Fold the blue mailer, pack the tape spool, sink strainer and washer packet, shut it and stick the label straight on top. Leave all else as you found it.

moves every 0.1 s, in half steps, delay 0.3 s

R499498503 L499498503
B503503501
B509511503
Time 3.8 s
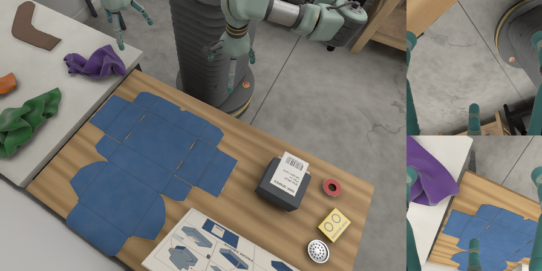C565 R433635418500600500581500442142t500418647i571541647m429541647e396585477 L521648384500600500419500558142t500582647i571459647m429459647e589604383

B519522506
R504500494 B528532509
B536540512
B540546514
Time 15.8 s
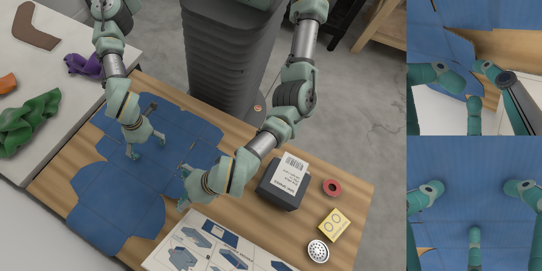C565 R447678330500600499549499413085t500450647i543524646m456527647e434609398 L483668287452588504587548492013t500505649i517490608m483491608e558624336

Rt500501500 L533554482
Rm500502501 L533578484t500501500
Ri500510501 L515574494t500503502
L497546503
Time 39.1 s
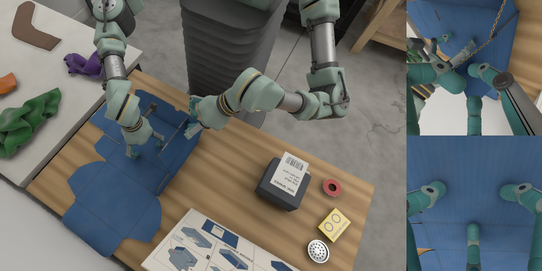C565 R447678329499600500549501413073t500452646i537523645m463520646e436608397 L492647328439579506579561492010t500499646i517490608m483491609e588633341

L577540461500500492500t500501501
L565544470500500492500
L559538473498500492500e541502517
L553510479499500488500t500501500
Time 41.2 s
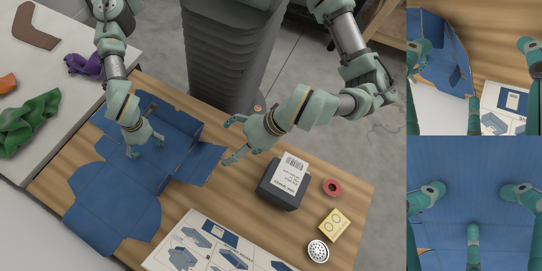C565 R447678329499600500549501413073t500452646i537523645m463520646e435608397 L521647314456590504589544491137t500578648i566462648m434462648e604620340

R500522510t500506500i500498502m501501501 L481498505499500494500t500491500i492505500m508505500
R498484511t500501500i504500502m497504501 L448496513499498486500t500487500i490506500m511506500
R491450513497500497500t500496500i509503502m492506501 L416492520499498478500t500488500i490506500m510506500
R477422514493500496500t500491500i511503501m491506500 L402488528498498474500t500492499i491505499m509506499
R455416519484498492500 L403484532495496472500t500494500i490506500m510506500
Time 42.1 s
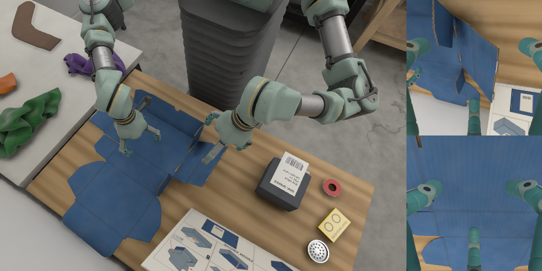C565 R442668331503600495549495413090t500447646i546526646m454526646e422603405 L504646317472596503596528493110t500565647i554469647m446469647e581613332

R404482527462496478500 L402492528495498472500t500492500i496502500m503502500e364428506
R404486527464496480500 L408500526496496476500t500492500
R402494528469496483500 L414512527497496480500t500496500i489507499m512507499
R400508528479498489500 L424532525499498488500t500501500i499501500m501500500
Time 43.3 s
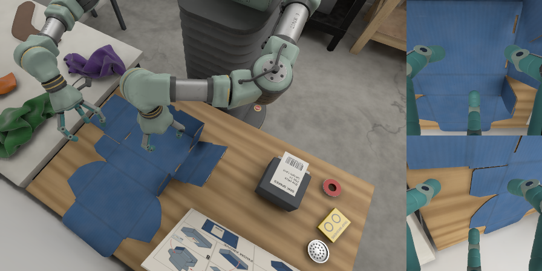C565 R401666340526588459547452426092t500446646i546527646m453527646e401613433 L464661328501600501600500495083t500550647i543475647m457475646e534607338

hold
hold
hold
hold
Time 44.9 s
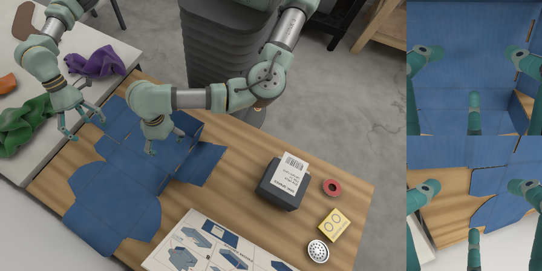C565 R401666340526588459547452426089t500448647i546526647m454526647e401612433 L464669329500600500600500495083t500550647i543475647m457475646e534611339

Rt500536482
Rt500520485i488495499m511493499
Rt500505496i494497497m506496498
Rt500493505i494495490m506497490
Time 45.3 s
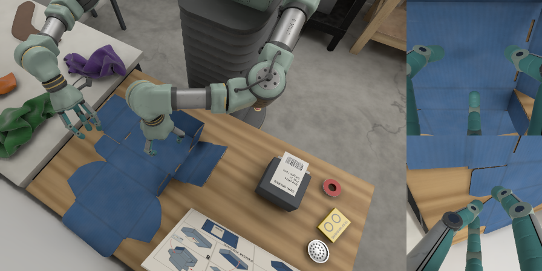C565 R401666340526588459547452426033t500521639i521516656m477512656e401612433 L464669329500600500600500495083t500550647i543475647m457475646e534611339

Rt500480512i499495472m507497472
Rt500475513i504498459m498502458
Rt500480509i509502466m492505463
Rt500479511
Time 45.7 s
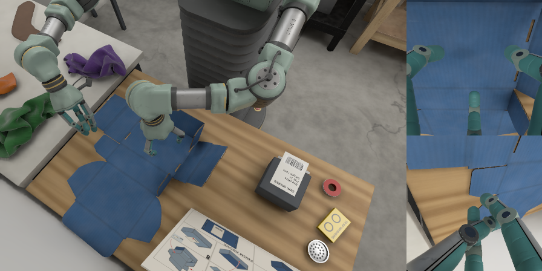C565 R401666340526588459547452426018t500527635i508509650m489505651e401612433 L464669329500600500600500495083t500550647i543475647m457475646e534611339

Rt500487506i502503488m499503488
Rt500493502m498502497
Rt500497500i501501497m499501499
R501514496 L502510501
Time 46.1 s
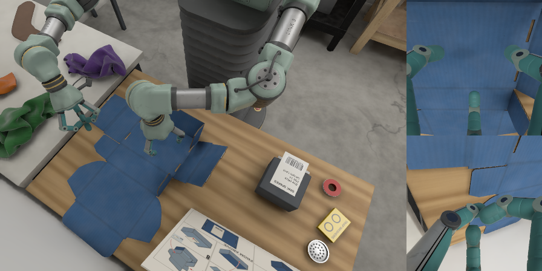C565 R401666340526588459547452426010t500504646i515508612m485508610e401612433 L464669329500600500600500495083t500550647i543475647m457475646e534611339

R500536490 L502530501
R501552485500502498500 L502544501
R501554485 L504546499
R500544490 L504540499
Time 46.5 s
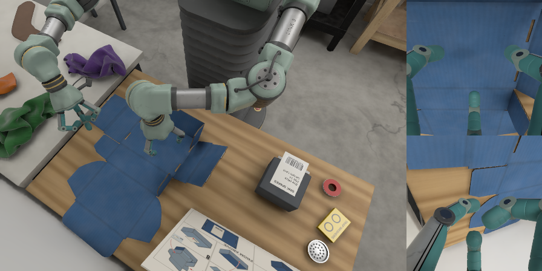C565 R401667340526588459547452426009t500500646i516509609m484509608e402614432 L464670329500600500600500495083t500550647i543475647m457475646e534612340

R501534496 L504532501
R502526500 L503528503
R502520501 L505534503
R502514500 L505536503m500499501
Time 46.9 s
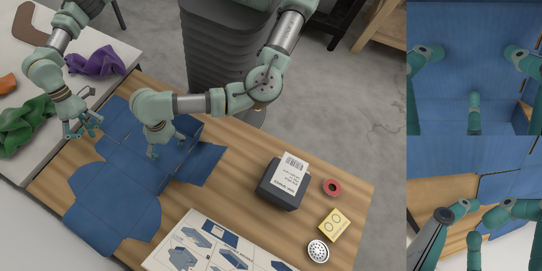C565 R401676337526587459546451426009t500500646i516510608m484509608e405618429 L464678328500600500600500495083t500550647i543475646m457476646e534616341

R503508497 L505536503m500498501
R508502492 Li500498501
R516500488t500499501 Li500498502
R518498488t500498502 Lm500497502
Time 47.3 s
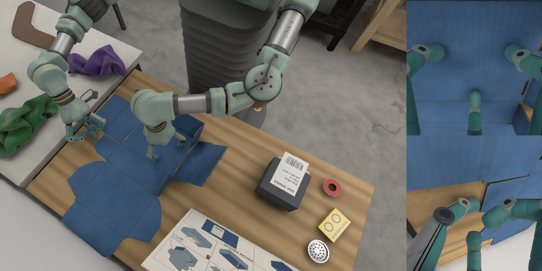C565 R401679337526587459546451426010t500501646i516510608m484509608e407619428 L464678328499600500600501495083t500550646i543476646m457476646e533616341

R516498490 Li500497502
R511494493 Lt500499501m499496502
R509488494t500498501
R509474494 Lt500498501i500496502m499495502
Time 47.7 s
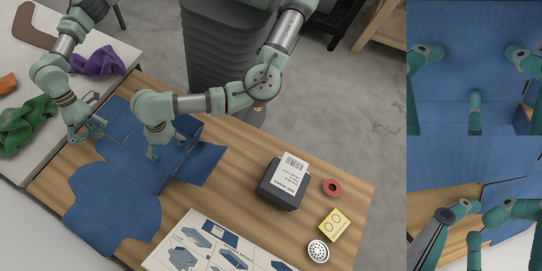C565 R403679336526587459546451426010t500501646i516510608m484509608e407619427 L464678328499600500600501496083t500551646i543477646m457477646e533616341

R511460493
R516448490t500503499 Li500495503
R523444486 Lm499494501
R527450483t500505498 Li501494502
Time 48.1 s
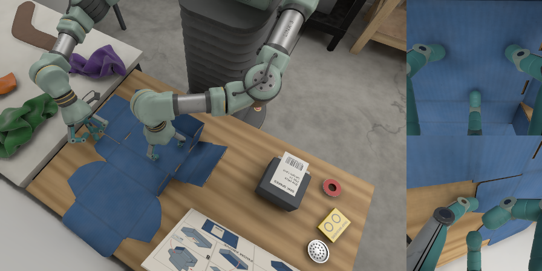C565 R403677335526587459546451426012t500497648i516510608m484509608e407617427 L464678328499600500600501496083t500551647i543477646m457477646e533616341

R529460483t500505497 Lm499493501
R513474493t500505497 Lt500498500m498493501
R491484506
R472520519 Li501494501
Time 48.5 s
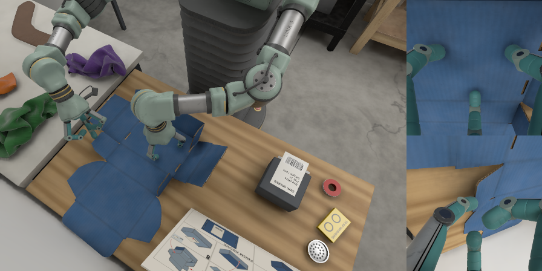C565 R406668333526587459546451426010t500498648i516510608m484509608e406613426 L464678328499600500600501496083t500550647i543476647m457476647e533616341

R465562527
R477582522t500499501
R494568508t500498501
R505538497 Lm498493501
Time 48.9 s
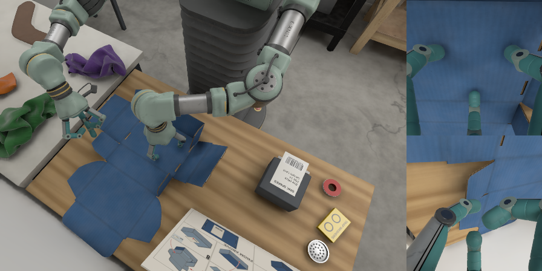C565 R405668334526587459546451426011t500502646i516510608m484509608e405614427 L464678328499600500600501496083t500550646i543475647m457475646e534616341

Lt500499501i501494502
Lm497493501
hold
Li501493501
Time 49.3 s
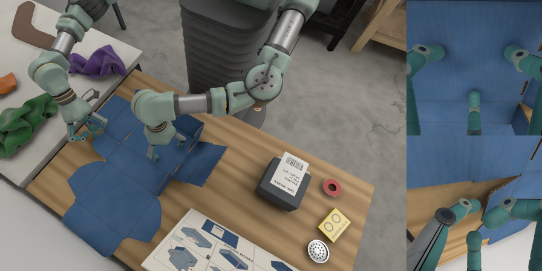C565 R403678336526587459546451426010t500500647i516510608m484509608e407619427 L464678328499600500600501496083t500550646i543475646m457475646e534616341

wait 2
R500500498
R497502497
Lt500500501
Lm496493501
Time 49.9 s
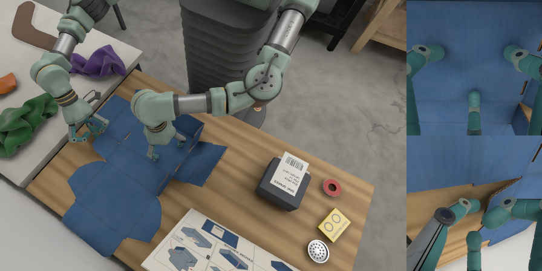C565 R404679336526587459546451426009t500500647i516510608m484509608e407619427 L464678328499600500600501496083t500549647i543475646m457475646e533616341

Lt500501500
hold
Lm496492501
R501500498
R512500491
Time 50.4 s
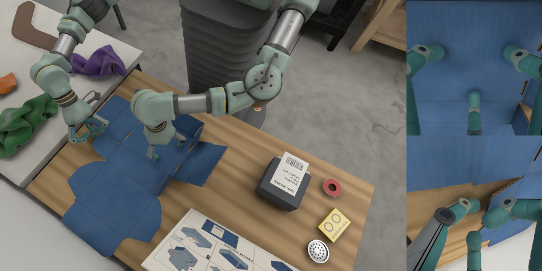C565 R403679336526587459546451426009t500500647i516510608m484509608e407619427 L464678328499600500600501496083t500550647i543475646m457475646e533616341

R521494485
R523480484 Li502492502
R521464485
R526448481
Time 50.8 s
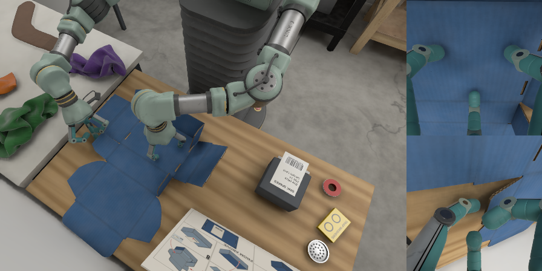C565 R404679335526587459546451426009t500500647i516510608m484509608e408619426 L464678328499600500600501496083t500550646i543475646m457475646e534616341

R537442475
R551444465 Lt500501501m495491502
R564456458
R571476452 Li502492501
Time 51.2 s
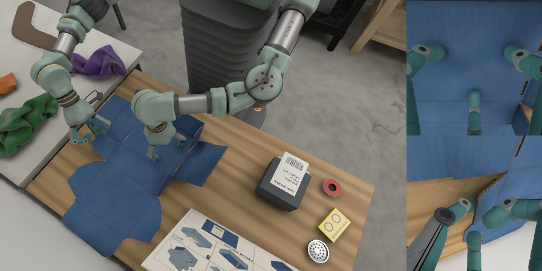C565 R408673332526587459546451426009t500500647i516510608m484509608e407616425 L464678328499600500600501496083t500550646i543475647m457475646e534616341

R573496452 Lm495491501
R569520454
R558536461t500502499
R546548468 Lt500502501
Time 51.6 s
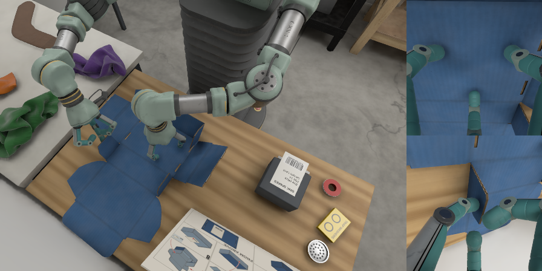C565 R419666326526587459546451426010t500499647i516510608m484509608e411613419 L464678328499600500600501496083t500549647i543475647m457475647e534616341

R534552477 Li502491501
R521548485 Lm494491501
R512540491 Lt500502500
Lm494491500
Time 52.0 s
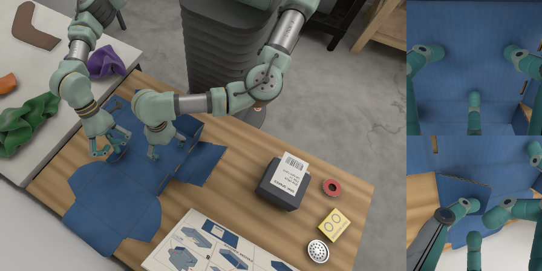C565 R429672319526587459546451426010t500501646i516510608m484509608e418617413 L464678328499600500600501496083t500549647i543475647m457475647e534616341

R500504498 Lt500503500
R489474507t500497502
R475446516t500496503
R452428530t500496502 Li503491501
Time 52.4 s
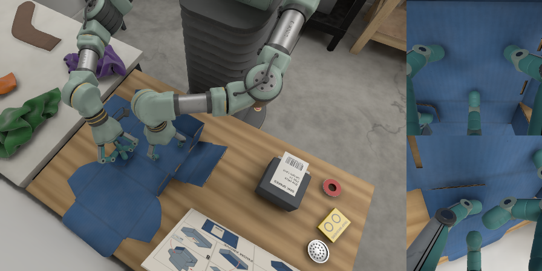C565 R431677318526587459546451426012t500504644i516510608m484509608e420619412 L464678328499600500600501496083t500549647i543475647m457475647e534616341

R433436545 Lm497495501
R419462555t500499500
R413486564498496499500 Lm497496501
R426500586492486494500t500501500 Lm498497502
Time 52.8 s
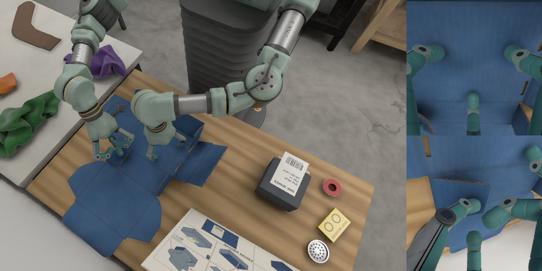C565 R426669321526587459546451426009t500500647i516510608m484509608e414614416 L464678328499600500600501495086t500550646i543475646m455472646e533616341

R444502608487474489500t500501500
R468502623485470487500e444536625 Lm499498502
R491502626485470487500e453534629
R519508623487478489500 Lm499498501
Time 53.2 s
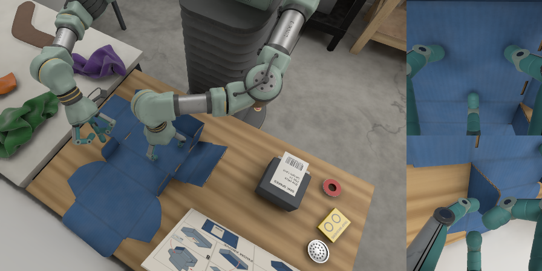C565 R413666333529586458548449429010t500500647i516510608m484509608e404615430 L464678328499600500600501495086t500550646i543475646m455472646e534616341

R541510620490482492500 Lt500502501i503490501m500499501
R555512618494486493500 Li504489501
R561512617494486493500 Lm500499501
R565514614496486493500 Lt500499501i499497501m501500501
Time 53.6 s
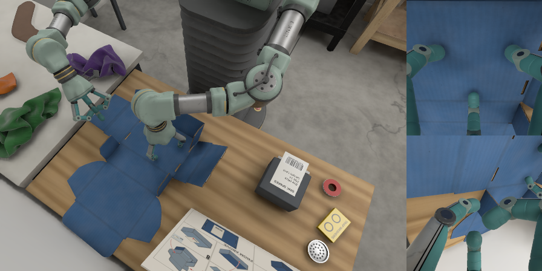C565 R412666354542579456555439442009t500500647i516510608m484509608e396620452 L464678328499600500600501495085t500550646i543476646m455473647e534617341

R571520606494488493500 Lt500493500i491506500m508505500
R581530596496488493500 Lt500486499i482512498m516510498
R583536579497490495500 Lt500478496i473517494m525514495
R561526549499492496500 Lm525514495
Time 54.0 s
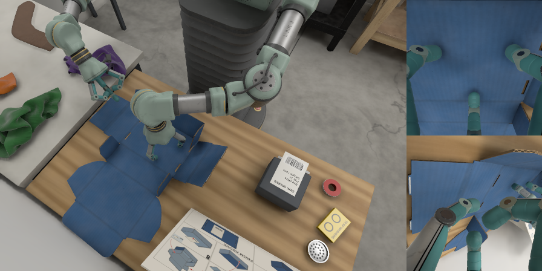C565 R422669375548576456557435449009t500500647i516510608m484509608e394622472 L464678328499600500600501495088t500551647i545472646m455474647e533616341

Lt500483498i487508498m515509498
R509502504 Lt500491500i504498502m499500501
Lt500496501i512493504m490495503
Lt500498502i514492504m488493504
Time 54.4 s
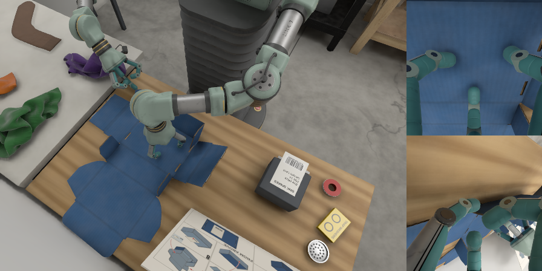C565 R434673387552574457558433453009t500500647i516510608m484509608e395624482 L465679328502600500600498496050t500545645i522487642m475485643e532616342

R501502496 Lt500499501i515491504m486491504
R509510477 Lt500499501i515491504m486491504
R512518458 Lt500499501m487491503
R514520447 Lt500500501i513492503m487492503
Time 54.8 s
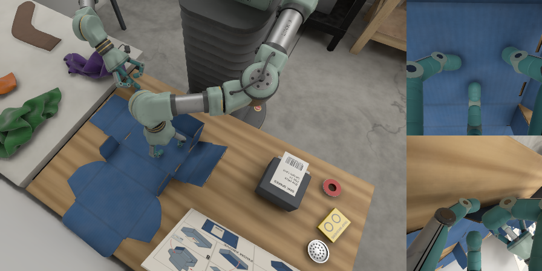C565 R434674388552574458557433453009t500500647i516510608m484509608e395624482 L464679328503600500600497496055t500548645i526485643m474486643e532616342

R503514446500498500500 Li512493503m488492503
R484500442497486497500 Li512493503
R470486437495474495500 Lt500500501
R469472433495472495500
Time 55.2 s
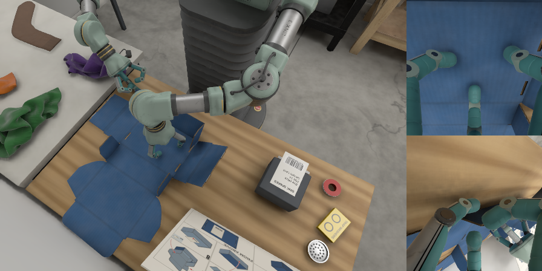C565 R436677382553574458557433453009t500500647i516510608m484509608e396628474 L464679328501600500600499496063t500549646i530483644m469483644e532616342

R480466433498474499500
R500464430500478500500
R516464430500478500500 Lm492494502
R535468434500478500500t500501499 Li508494502
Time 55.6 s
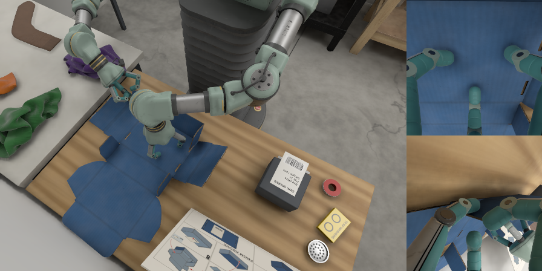C565 R432674372560572464561430463009t500500647i516510608m484509608e397627461 L464678328501600499600499496068t500550646i533482644m466481644e532616342

R551476440500478500500
R564488451500480500500
R572500464500482500500
R573512478500486500500t500502499
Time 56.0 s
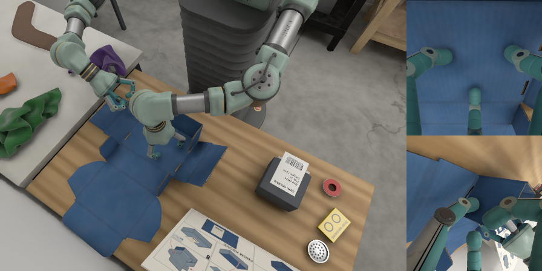C565 R435669360564571472565430471010t500499648i516510608m484509608e400624445 L464678328500600500600499496071t500550646i535481644m464480645e533616342

R568520492500490500500
R558526502
R546526511
R532522513
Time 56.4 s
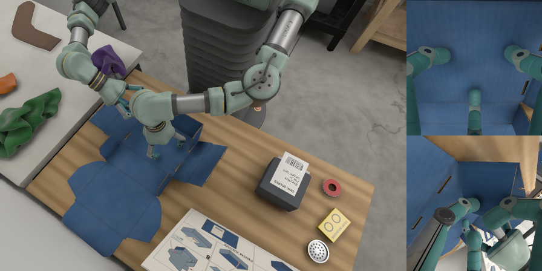C565 R447669355567571479568430478009t500500647i516510608m484509608e404625437 L464678328500600500600500496074t500550646i537480644m462479645e533616342

R521514511
R512508505t500499500
R498500500500502502500
R470482489501508504500
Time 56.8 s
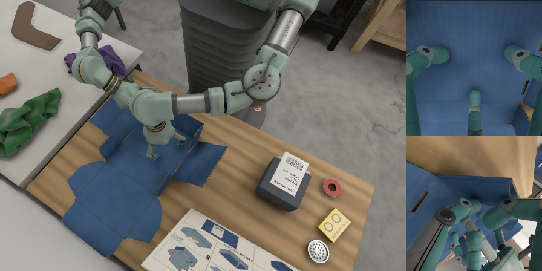C565 R455673357567571480568430479010t500501646i516510608m484509608e405629438 L464678328500600500600500496077t500550646i539479645m460478645e533616342

R440464484504516507500t500498501
R417458496504526509500t500498501
R410468518507532511500
R415488547507536513500t500500501
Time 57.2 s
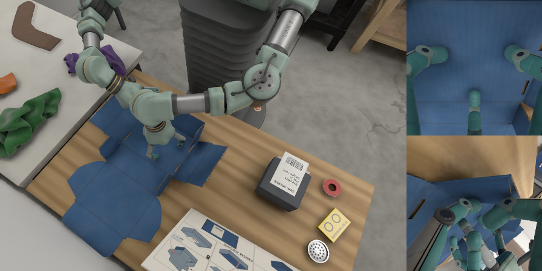C565 R453672357566572478569431477010t500501646i516510608m484509608e404627439 L464678328500600500600500496078t500550646i539478645m460477645e533616342

R427504563508540515500
R448514566510542514500
R465514558512542514500
R475512551513542513500
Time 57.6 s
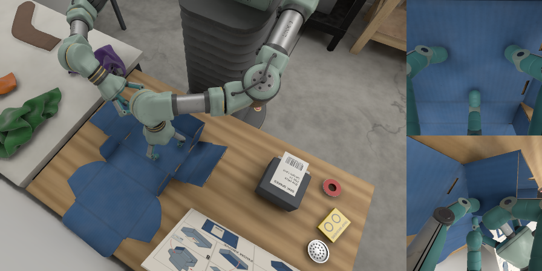C565 R438668360556577470567437462010t500500647i516510608m484509608e398623450 L464678328500600500600500496079t500550646i540478645m460477645e533616342

R479514548513542513500
R481520550513542513500
R481526548513542511500
R484530543513536509500
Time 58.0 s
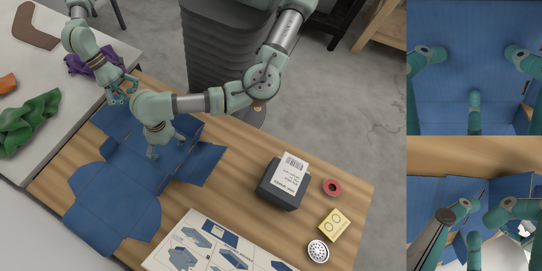C565 R430670370540584462560445442009t500500647i516510608m484509608e394622462 L464678328500600499600500495079t500550646i540477645m460477645e533616342

R487534532510528506500
R492532518507516504500
R497530505
R500518498
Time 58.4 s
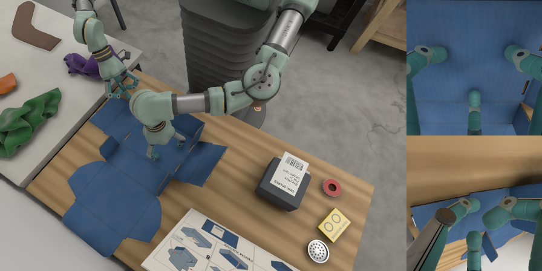C565 R426675378525589461548453426009t500500647i516510608m484509608e394622469 L464678328500600499600500496079t500550646i540477645m460477645e533616342

R502510493
R504504485
R508500475t500497501
R513500470t500496501
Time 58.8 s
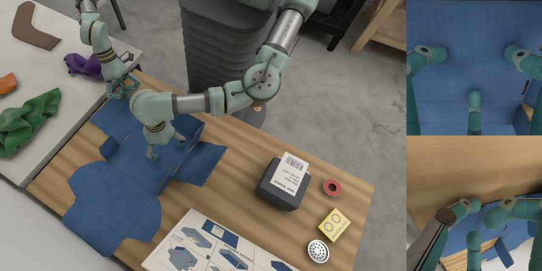C565 R425679379522590462545456422011t500502646i516510608m484509608e394623469 L464678328500600500600500495079t500550646i540477645m460477645e533616342

R518498471t500496502
R519500475t500497502
R517502477t500499501
R516506482
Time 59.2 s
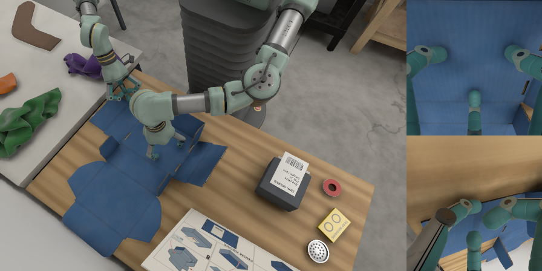C565 R426679377522590462545456422009t500500646i516510608m484509608e395624466 L464678328500600500600500495079t500550646i540477645m459478645e533616342

hold
Rt500502499
Rt500503499
hold
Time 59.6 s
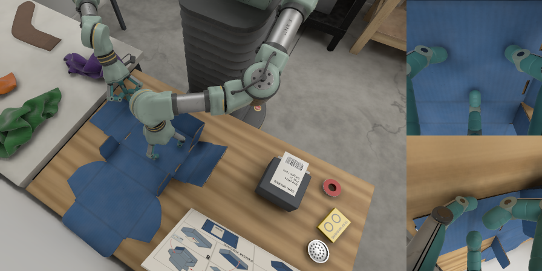C565 R428678375522590462545456422012t500497648i516510608m484509608e395624464 L464678328500600500600500495079t500550646i540477645m459478645e533616342

R509506487
R511500485t500504499
R512494483
R514486482t500506499
R513480485
R515470486t500510496
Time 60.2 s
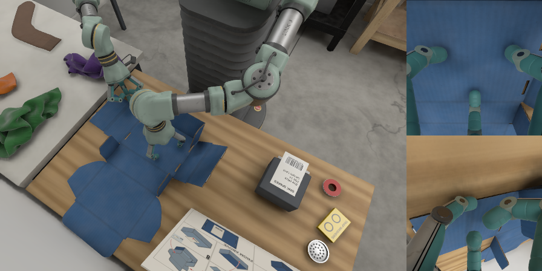C565 R428678375522590462545457422013t500495649i516510608m484509608e395624463 L464678328500600500600500495079t500550646i540477645m459478645e533616342

R515462486t500513494
R519456485t500516493
R522456482t500517492
R526460479t500518491
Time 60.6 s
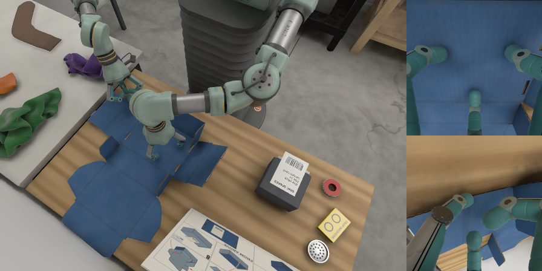C565 R429674374521590463545457422016t500490652i516510608m484509608e395622462 L464678328500600500600500495079t500551646i540478645m459478645e533616341

R523468484t500520490
R512476507495498497500t500521489
R493488532493498496500t500521488
R467514549493500496500
